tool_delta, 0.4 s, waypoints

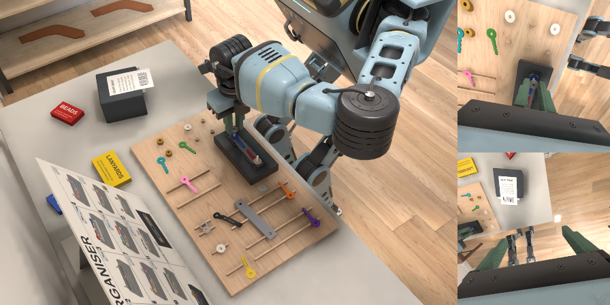R -233 521 1019, 0 100 0, -55 0 84, 110. L -9 783 714, 0 100 0, 84 0 55, 18. Base. Camera 860, -2 78 63, 100 3 0

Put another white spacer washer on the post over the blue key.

R500500500 L500500507500500500495 B500500500
